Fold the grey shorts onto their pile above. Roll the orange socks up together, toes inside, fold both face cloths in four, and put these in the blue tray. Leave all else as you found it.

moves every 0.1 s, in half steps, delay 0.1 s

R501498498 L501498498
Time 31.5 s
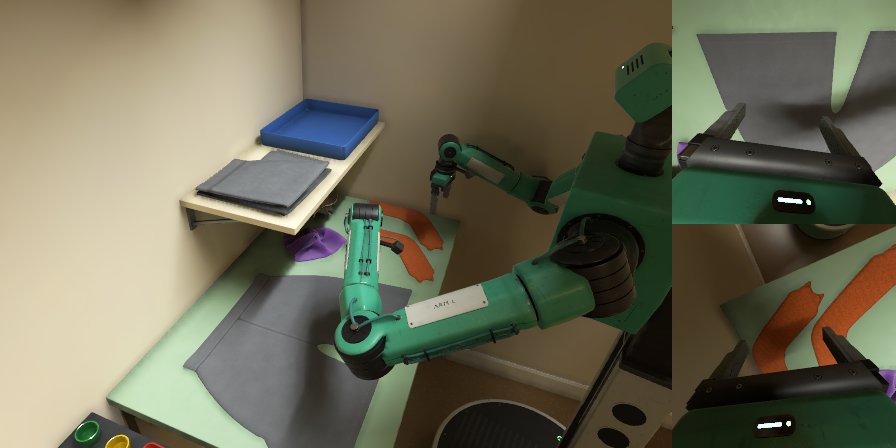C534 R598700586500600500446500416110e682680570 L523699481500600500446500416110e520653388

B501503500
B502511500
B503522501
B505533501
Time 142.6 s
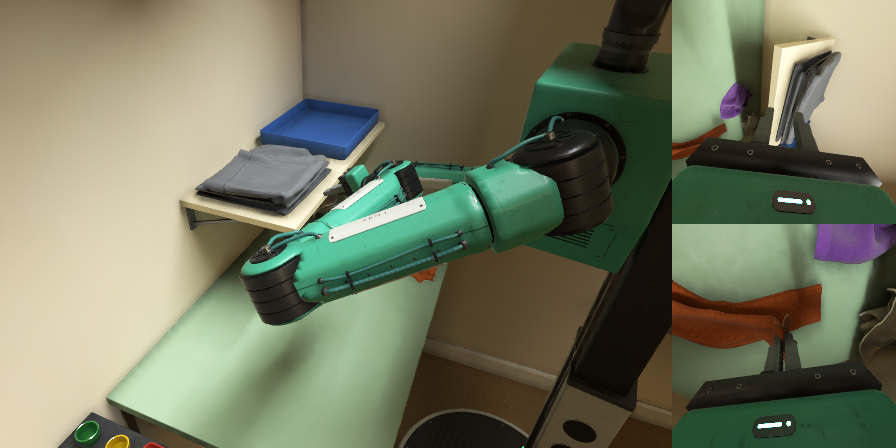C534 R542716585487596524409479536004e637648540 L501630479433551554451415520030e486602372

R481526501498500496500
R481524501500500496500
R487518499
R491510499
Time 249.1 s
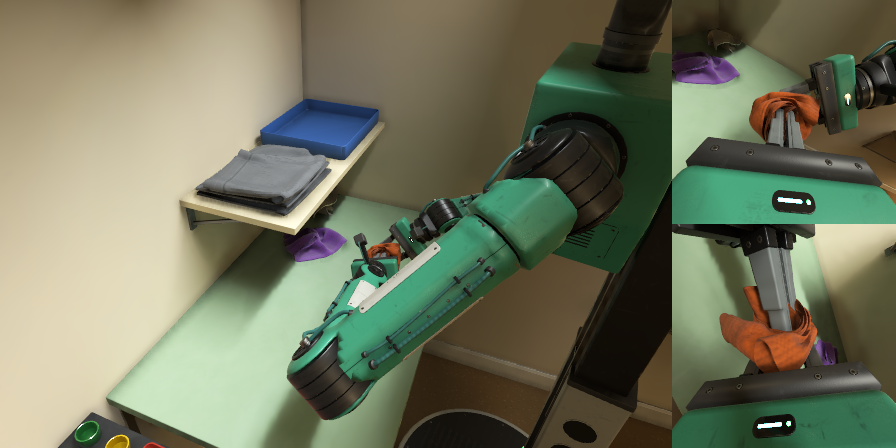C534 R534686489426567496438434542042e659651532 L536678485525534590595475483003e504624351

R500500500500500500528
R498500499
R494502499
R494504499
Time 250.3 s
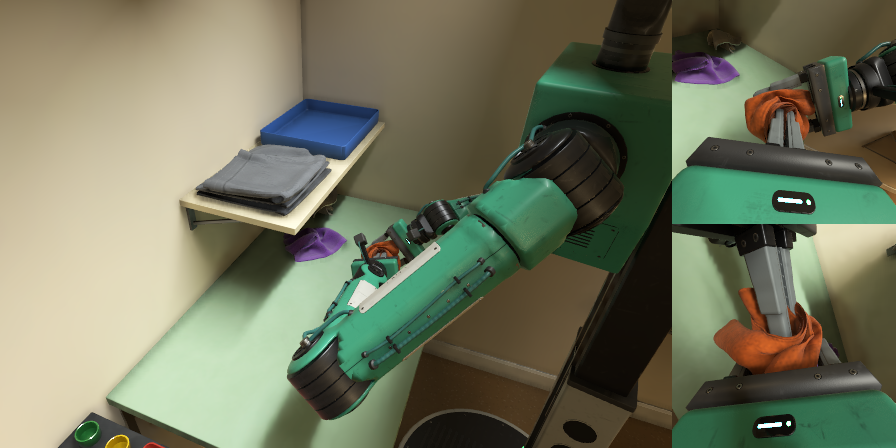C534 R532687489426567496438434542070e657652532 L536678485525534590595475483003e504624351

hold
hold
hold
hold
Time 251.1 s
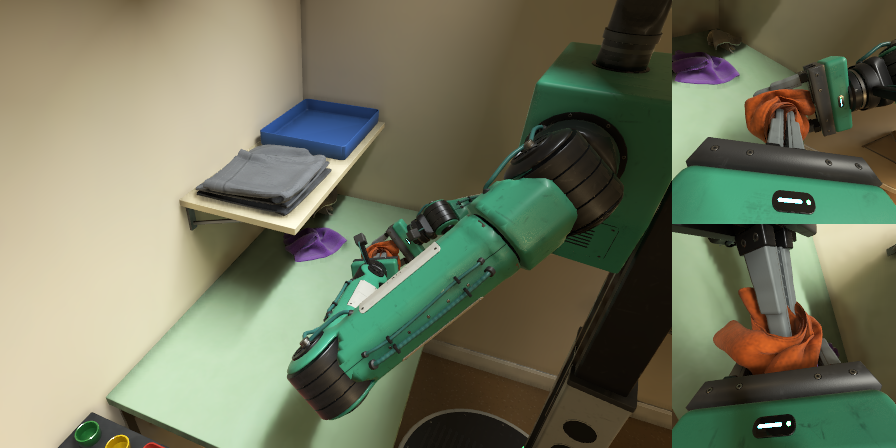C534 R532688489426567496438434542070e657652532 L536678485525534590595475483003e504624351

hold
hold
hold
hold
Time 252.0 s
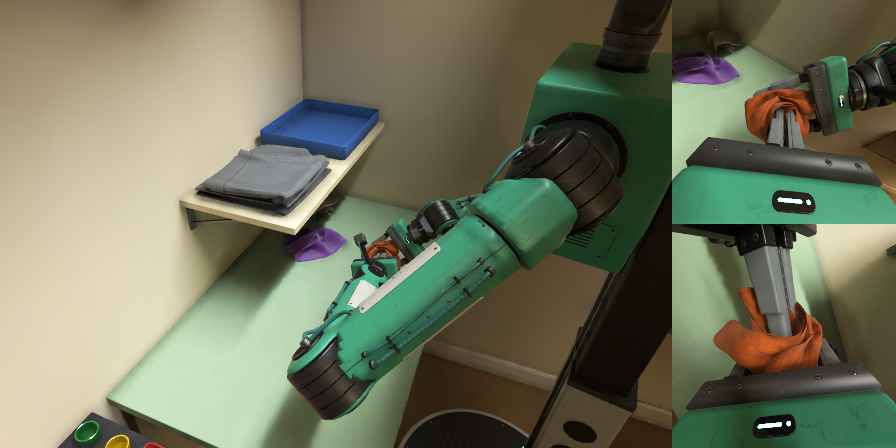C534 R532688489426567496438434542070e657652532 L536678485525534590595475483003e504624351

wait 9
R503498499500500500496
hold
hold
R501498498502500501496
hold
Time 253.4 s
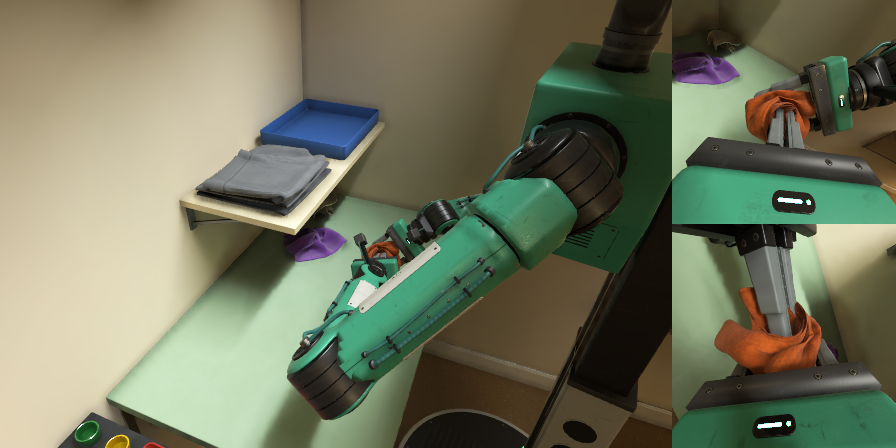C534 R532687489426567496438434542066e657652532 L536678485525534590595475483003e504624351

R503500499500500500496
hold
R502498501500500500496
hold
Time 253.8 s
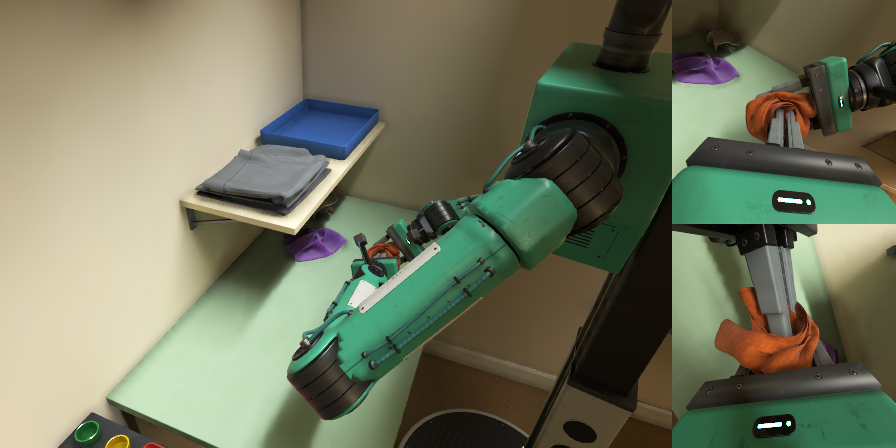C534 R532688489426567496438434542058e657652531 L536678485525534590595475483003e504624351

R501498498500500500496
hold
R503498499500500500496
hold
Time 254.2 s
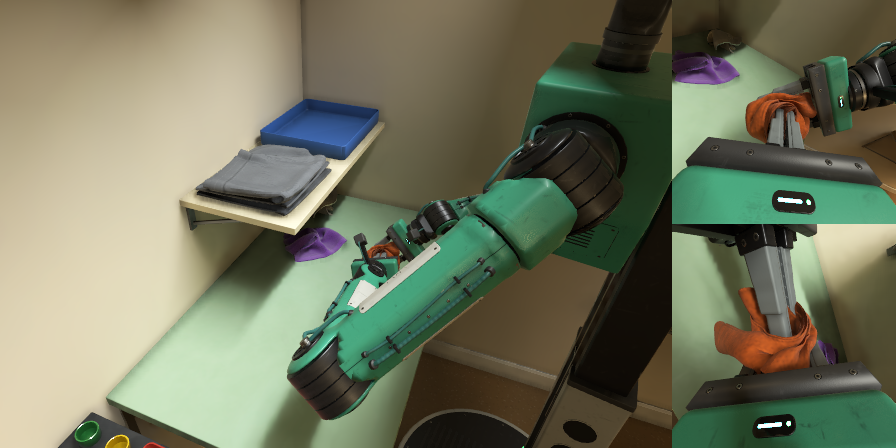C534 R532688489426567496438434542050e657652531 L536678485525534590595475483003e504624351

R503498499499500502496
hold
R503500499500500500496
hold
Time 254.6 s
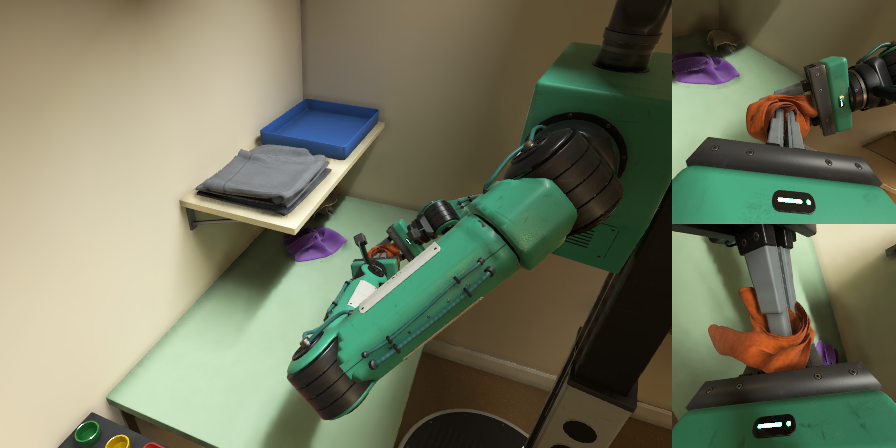C534 R532687489425566496439434543043e657652531 L536678485525534591595475483003e504624351

R501498498500500500496
hold
R501498498500500500496
hold
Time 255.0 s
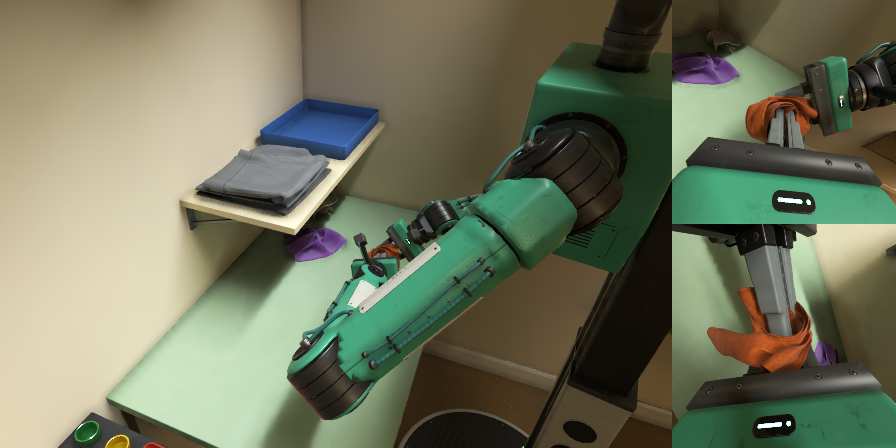C534 R532688489425567496438434542035e657652531 L536678485525534590595475483003e504624351

R503498499500500500496
hold
R503498499500500500496
hold
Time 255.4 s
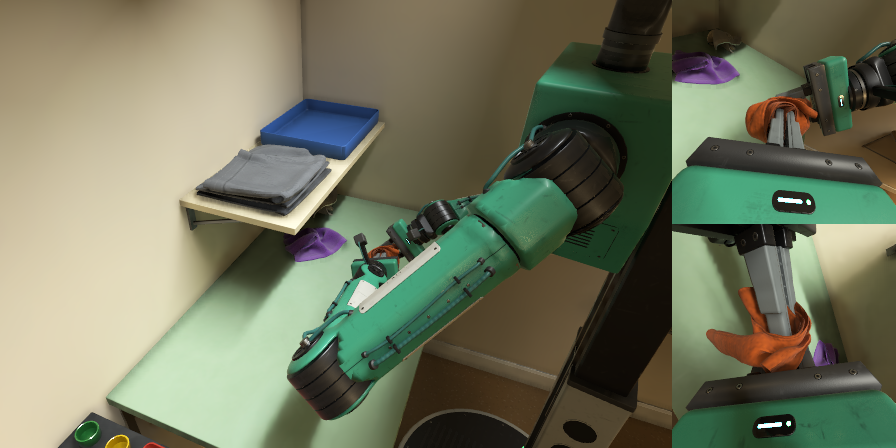C534 R532687489426567496438434543028e657652531 L536678485525534590595475483003e504624351

R501498498500500500496
hold
R503500499502500501496
hold
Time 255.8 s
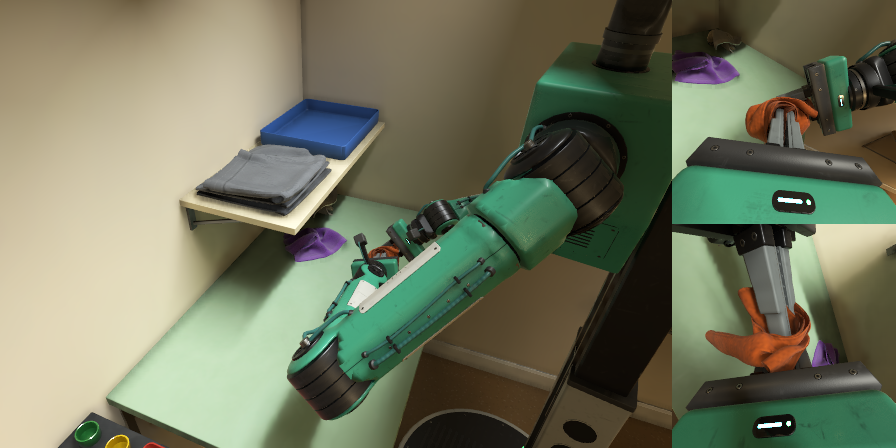C534 R532687489426567496438434543023e657652531 L536678485525534590595475483003e504624351

R503498499500500500496
R501498498
hold
hold
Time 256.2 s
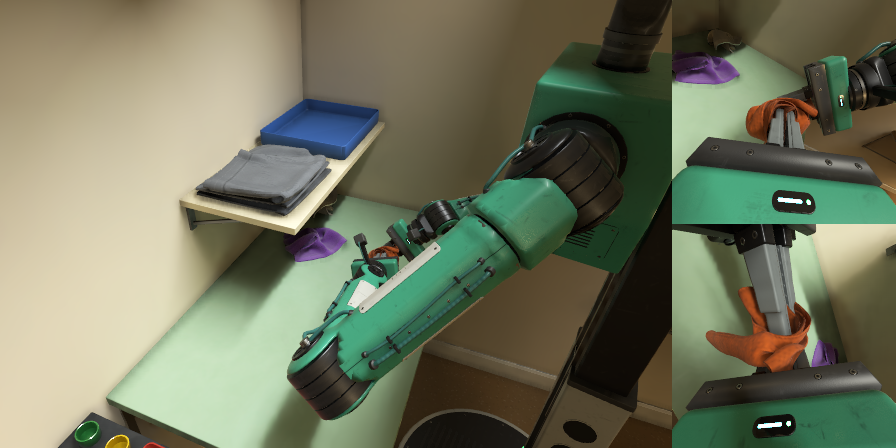C534 R532687489426567496438434542019e657652531 L536678485525534590595475483003e504624351

R503498499500500500496
hold
R501498498500500500506
hold
hold
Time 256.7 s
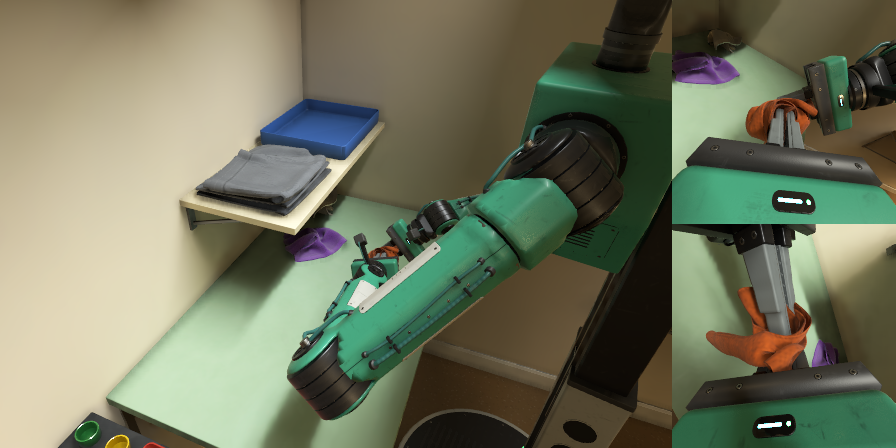C534 R532687489426567496438434543018e657652531 L536678485525534591595475483004e504624351

hold
hold
hold
hold
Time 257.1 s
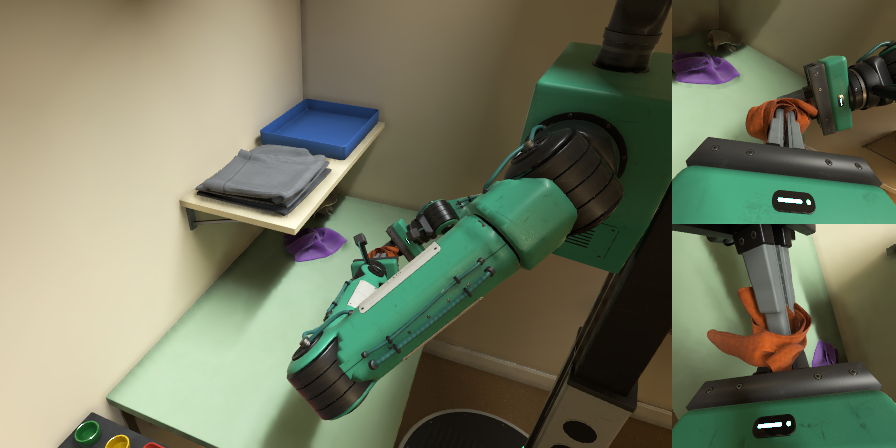C534 R532687489426567496438434543018e657652531 L536678485525534591595475483004e504624351

hold
hold
L503498502500500500510
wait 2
R504498498500500500506
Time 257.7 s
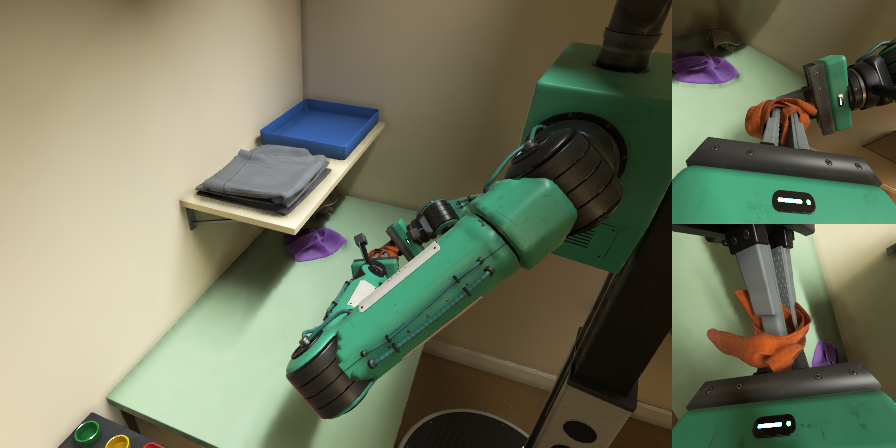C534 R532687489426567496438434543017e657652531 L536678485525534590595475483013e504624351

hold
hold
L502496501
L500494496501500503500
L498492487
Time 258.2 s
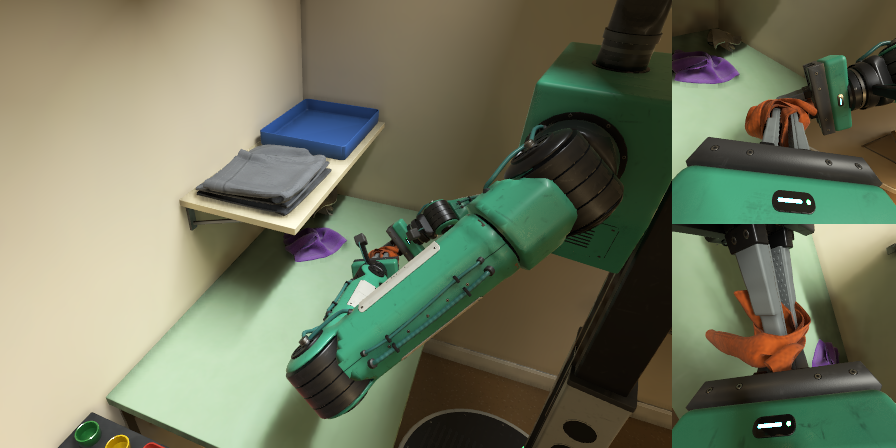C534 R532687489426567496438434543017e657652531 L536678485525534590595475483013e503624351

R501500498502498501506 L495490481501502503500
L494488474502502504500
R503498499500500500506 L495486472502502504500
R503498499 L495488472501502503500
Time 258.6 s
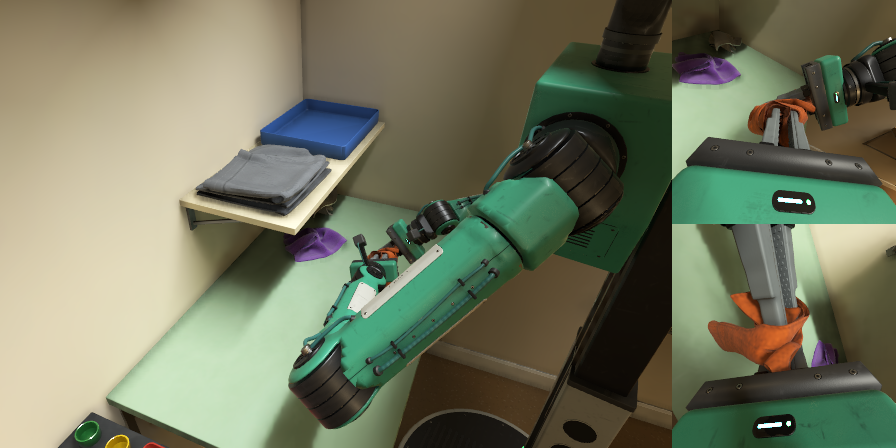C534 R532688489426567496438434542015e657652531 L535676481525534590596477482013e506624346

L496488475500502504500
R502500501500500500506 L494488474501500505500
R502498501 L494488474502500504500
L495490472501502503500
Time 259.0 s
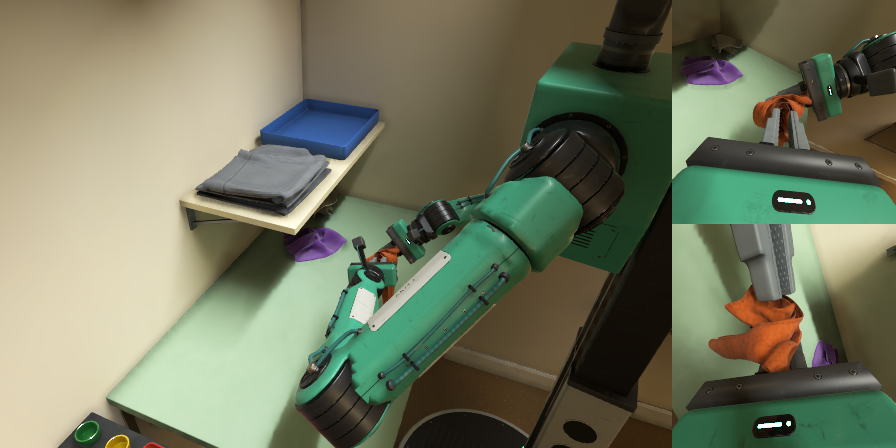C534 R532688488426567496438434542015e657652531 L533674475525534590596480481014e508623339

L497488473501502503500
L495488476502500504500
L498490483501500503500
L500494488
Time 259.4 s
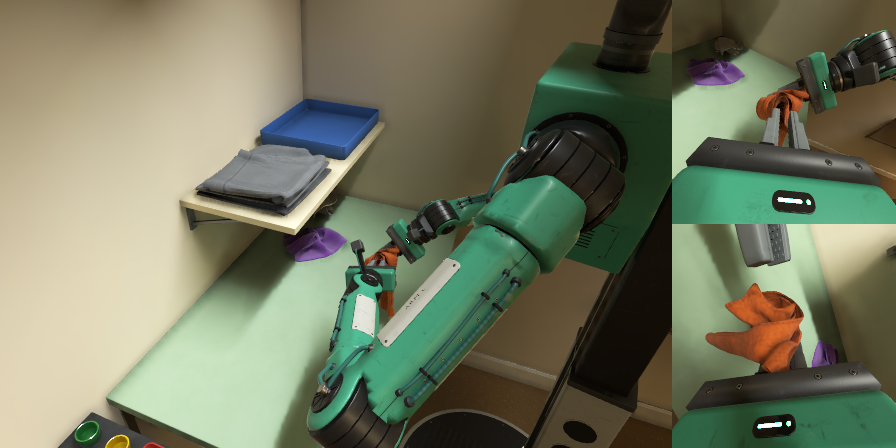C534 R532687488426567496438434542015e657652531 L532672469525534591596483480014e512622332

hold
hold
hold
hold
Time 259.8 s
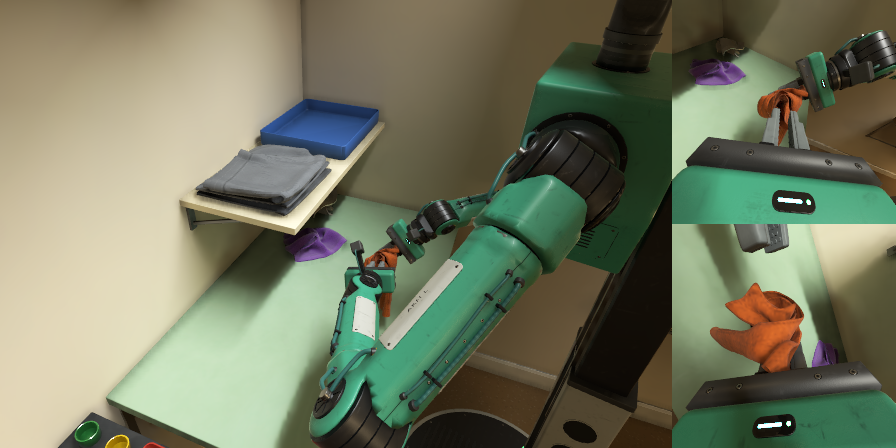C534 R532688489426567496438434542015e657652531 L532672468525535590596483480014e513621331

hold
hold
hold
hold
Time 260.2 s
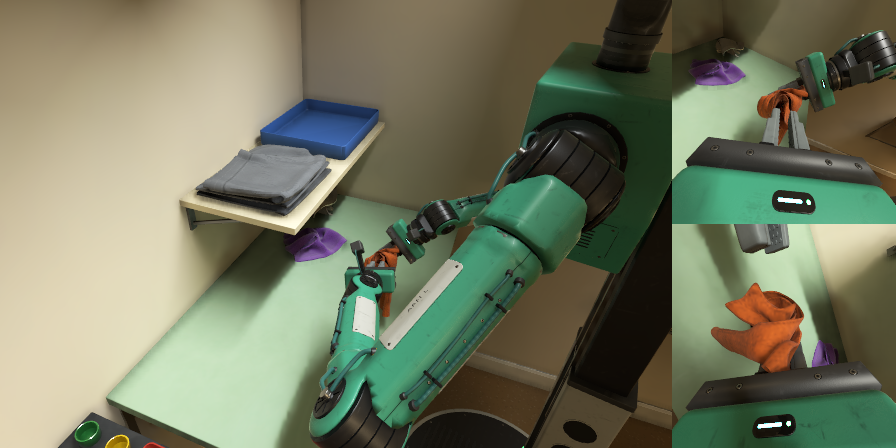C534 R532687489426567496438434542015e657652531 L532672468525534590596483480014e513621331

hold
hold
hold
hold
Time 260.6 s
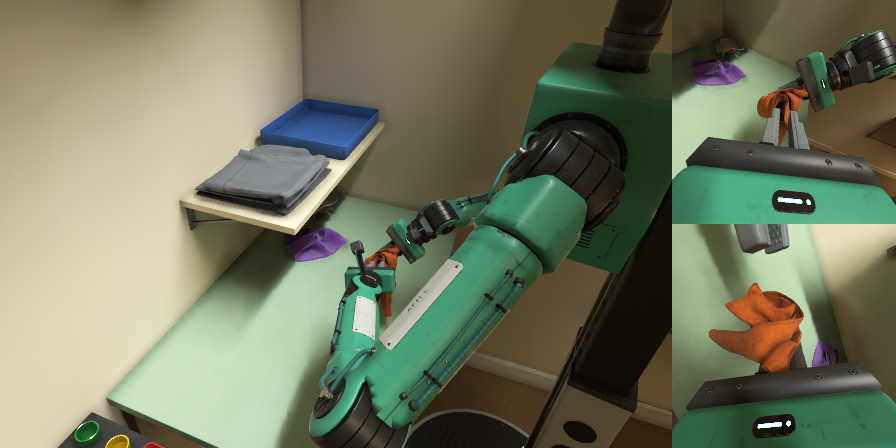C534 R532688489426567496438434542015e657652531 L532672468525534590596483480014e513621331

hold
hold
hold
hold
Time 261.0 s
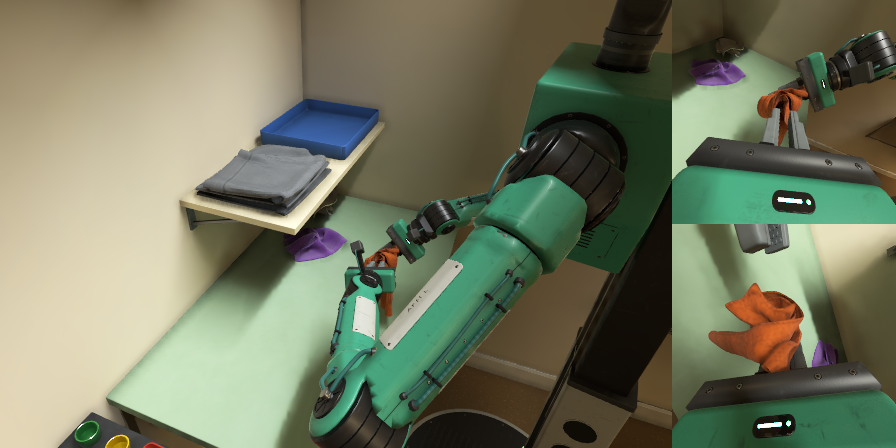C534 R532688489426567496438434542015e657652531 L532672468525534590596483480014e513621331

hold
hold
hold
hold
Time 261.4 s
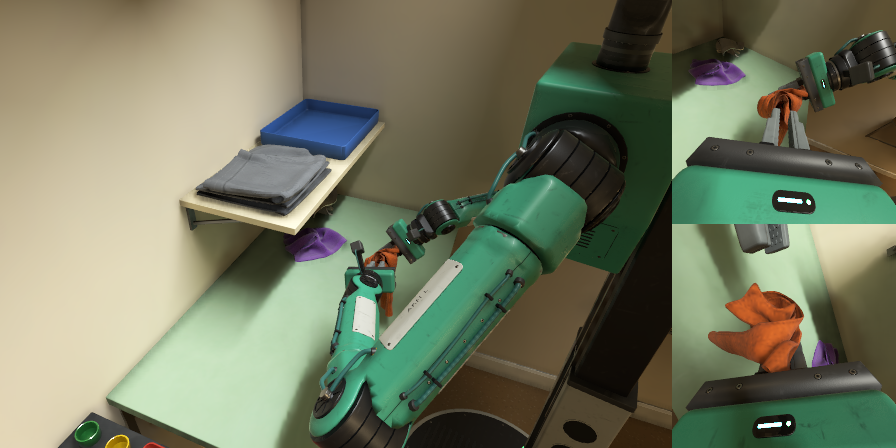C534 R532688489426567496438434542015e657652531 L532672468525534590596483480014e513621331

hold
hold
hold
hold
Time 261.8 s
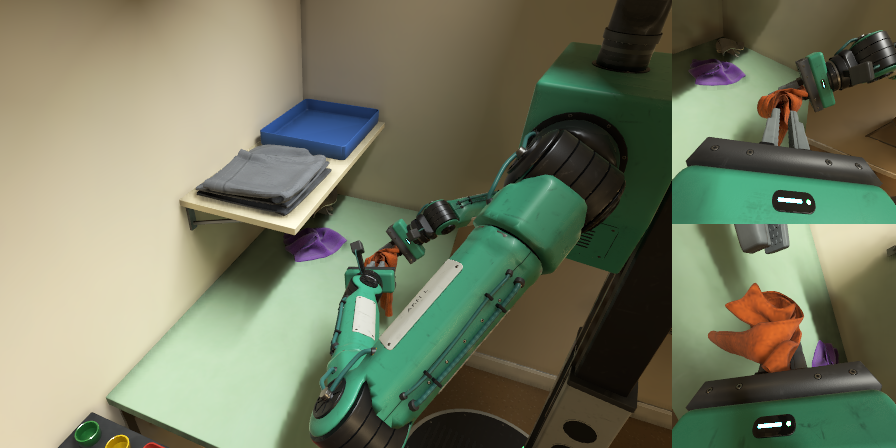C534 R532688489426567496438434542015e657652531 L532672468525534590596483480014e513621331

hold
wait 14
L499492486502504508500
L495484469506508517500
L490480453507510527500
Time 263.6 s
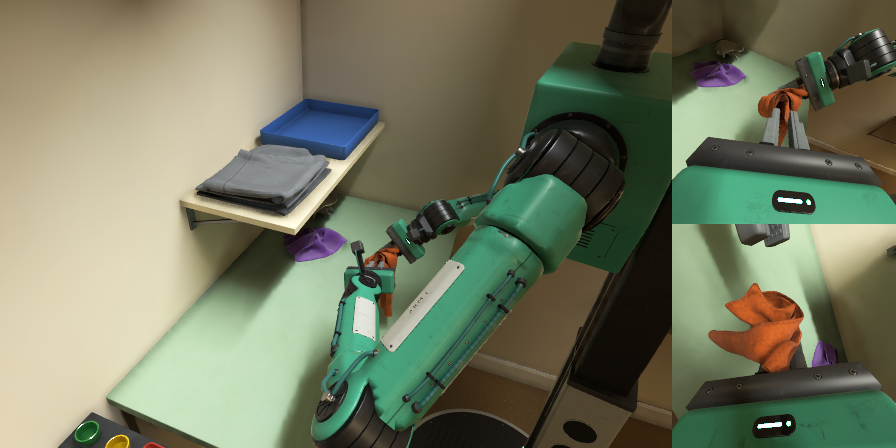C534 R532688489426567496438434542015e657652531 L531671466525534590597487478014e513621330

L488478445509512533500
L488484449506518534500
Re495496509 L490494457502522533500
R502498504502494501500 L489498466500524532500
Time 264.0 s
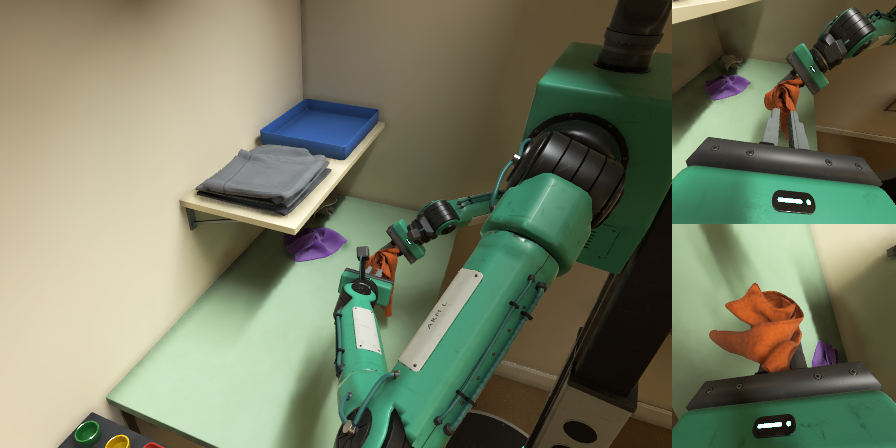C534 R532687488426567496438434542015e657652531 L528667455527536589594511467014e520618319

R504498509504486500500 L493498468498526531500
R507498511507476500500 L493498468496526530500
R509496512509470501500 L495498469495526532500
R510496515509466501500 L495498469495526532500
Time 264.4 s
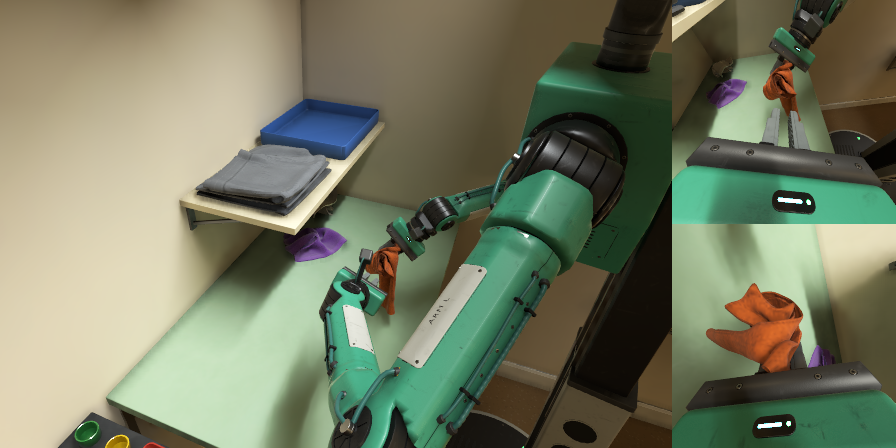C534 R533687490427567489433432531015e656648538 L526667448534545583581531450014e518612316

R511496513507466500500 L494498471495526532500
R511496513507466500500e475444571 L494500471496524530500
R510498515509466501500 L494500474496524530500
R510496515510466499500 L494498474494526531500
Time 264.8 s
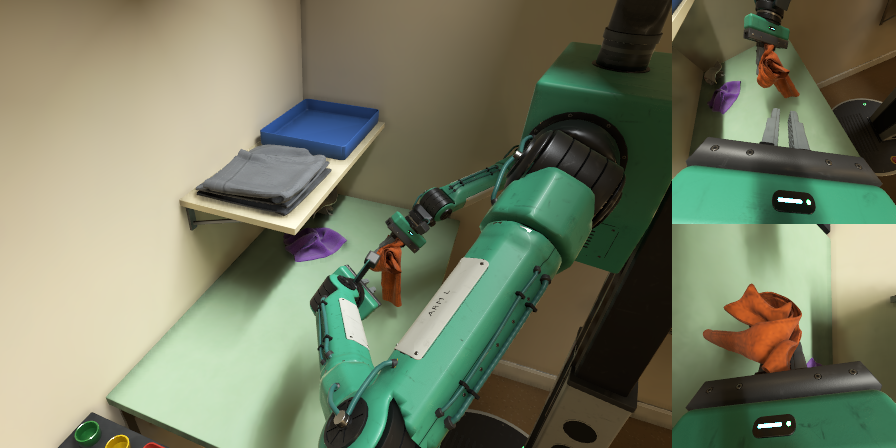C534 R535687493431568476429431510014e653638552 L524667442537555575562546436014e516607314

R511496513510466499500 L495498476494526531500
R510496515510466499500 L495500476496526530500
R510496515509466501500 L497500477496526530500
R511496513509466501500e460438546 L498498480496526530500
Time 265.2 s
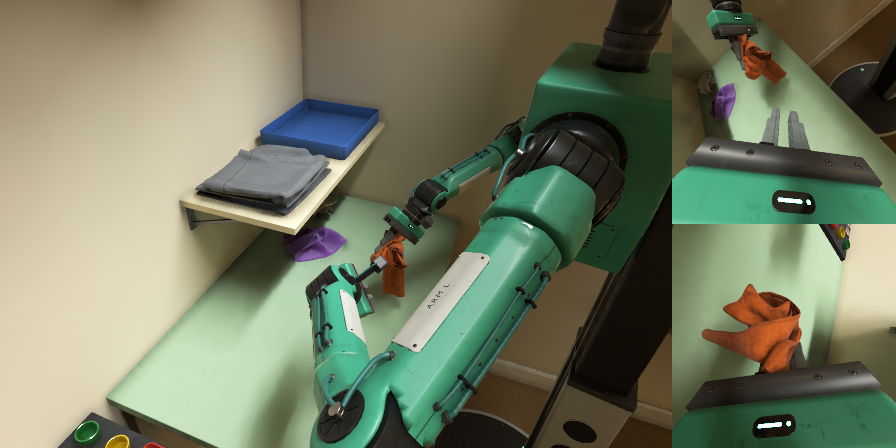C534 R536687496438570465429431487014e647626564 L522667437536566566536555425014e514603313

R511496513509466501500 L498500483495526532500
R508496514510466499500 L497500485495526532500
R510496515510466499500 L498500487496524530500
R511496513510466499500 L498500487496524530500
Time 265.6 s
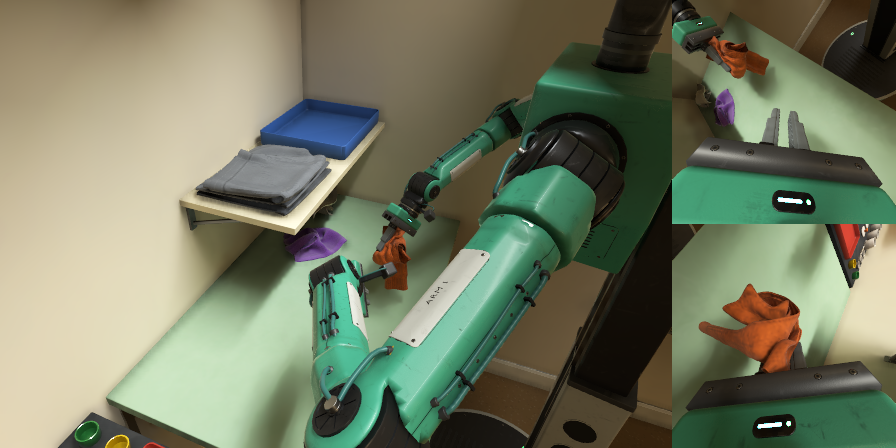C534 R538686499448573455435433465014e639614572 L521668433531576557508557419014e513600313

R509496512509466501506 L500500488495526532500
R509496512509466501500e464458514 L501500491495526532500
R509496512509466501500e468464512 L502500497496524530500
R509496512512466500500 L501500498496518523500
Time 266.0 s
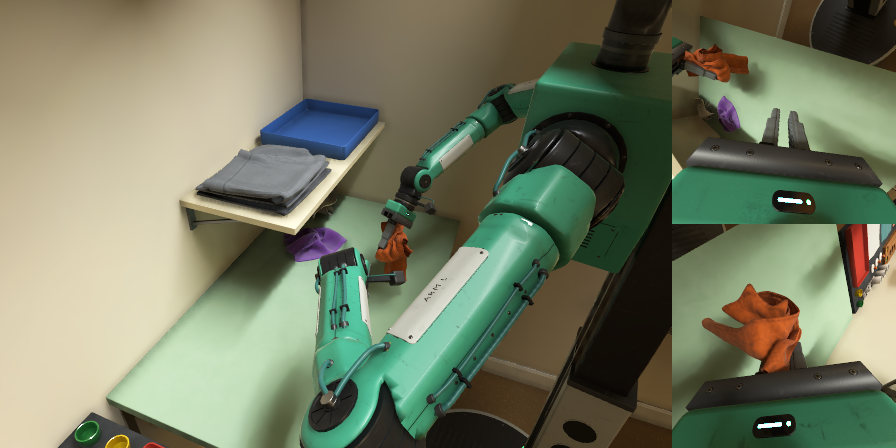C534 R540686502460576449446436446014e632604577 L521668431523584549480554418014e512599314

R511496513512466500500 L503500499498514515500
R511496513510466499500
R511498513509468501500
R508496509507474500500
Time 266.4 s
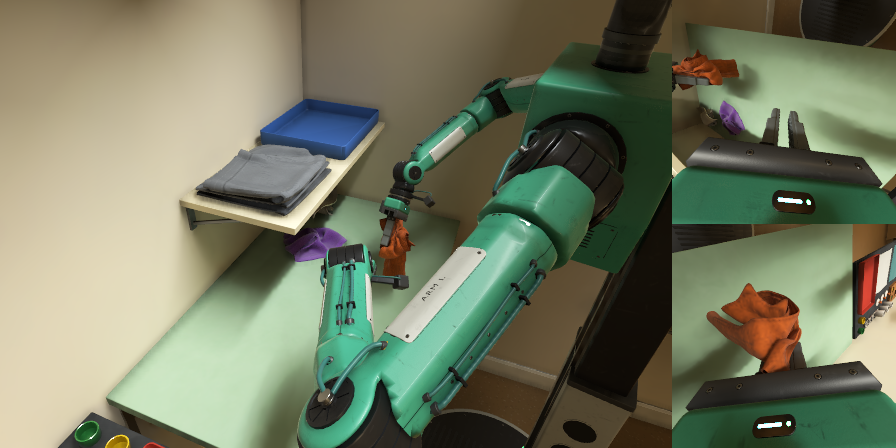C534 R541686505473580447462440430014e628600578 L521668431519586547468550420014e511600315

R506498506504482500500
R503498502
R503498499502496501500
hold
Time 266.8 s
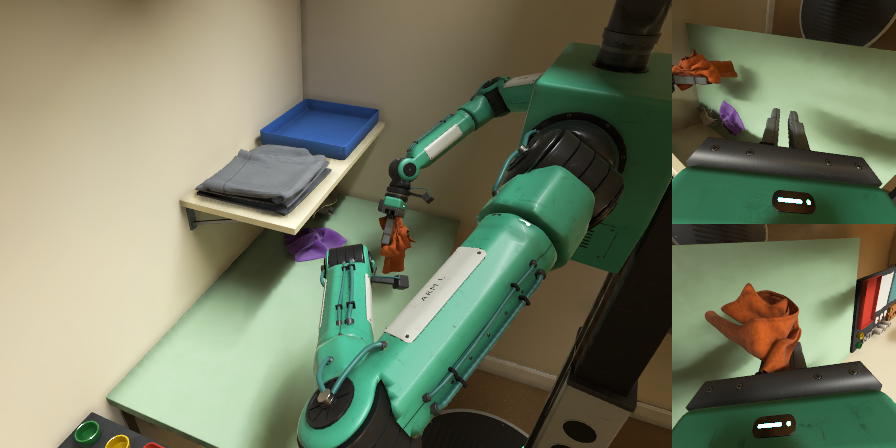C534 R542685507479582446470442424014e627599578 L521668431519586547468550420014e511600315

hold
hold
L503498499499500502500
hold
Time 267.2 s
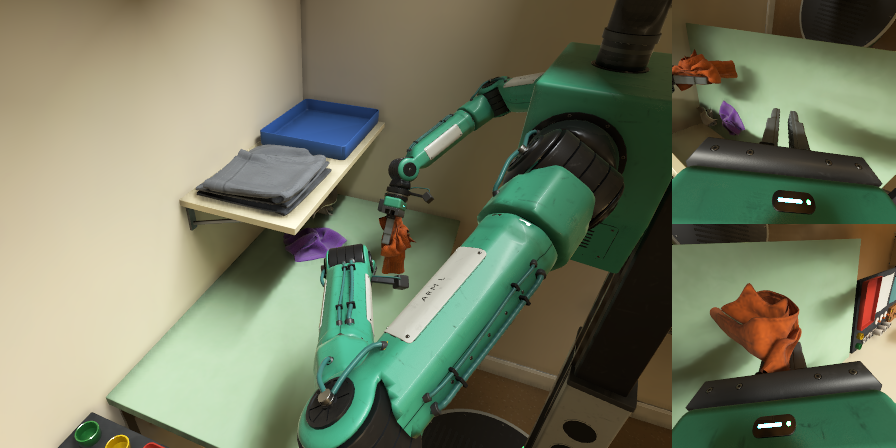C534 R542685507479582446470442424014e626599578 L521668431519586547468550420014e511600315

hold
hold
hold
hold
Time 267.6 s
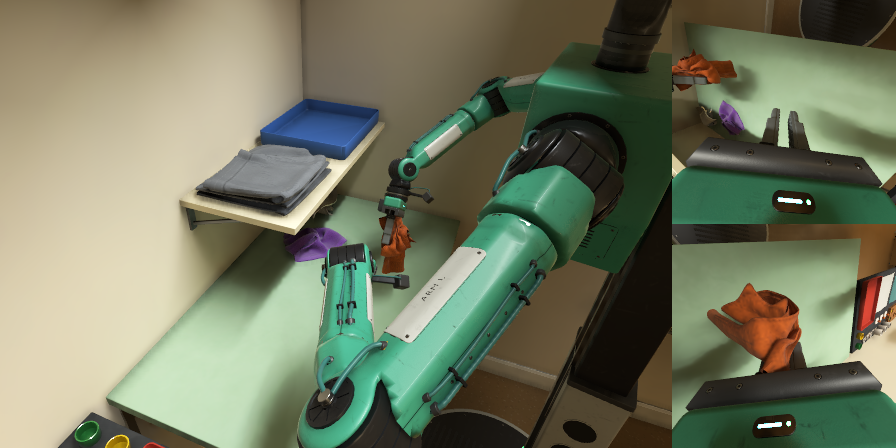C534 R542685507479582446470442424014e626599578 L521668431518587546468550419014e511600315

hold
hold
hold
hold
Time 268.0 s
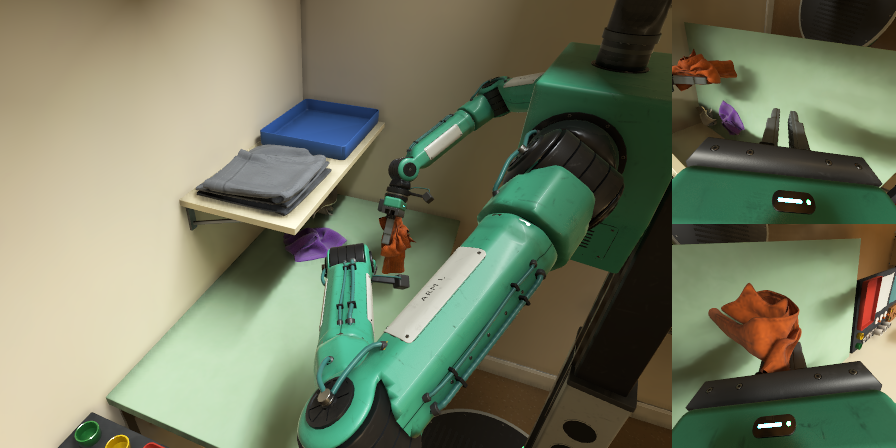C534 R542685507479582446470442424014e626599578 L521668431518587546468550419014e511600315

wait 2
R507506508503500499500
R511514520
R518524533505500499500
R523530541505500499500e512498503
